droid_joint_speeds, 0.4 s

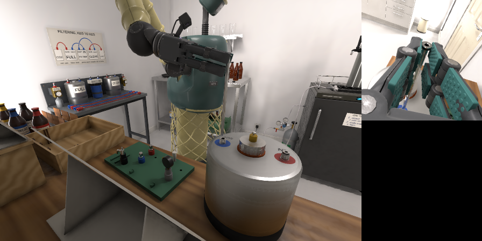R joints 160 31 -7 113 85 -41 40, 787 -310 1197, 70 67 -26, 69 -72 1, 12. Torso joints 608. Camera 1137 -520 1219, -88 28 -38, 31 95 -1

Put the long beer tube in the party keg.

[-0.04, 0.02, 0.03, 0.01, 0.04, 0.02, -0.06, 1.00, 0.000]
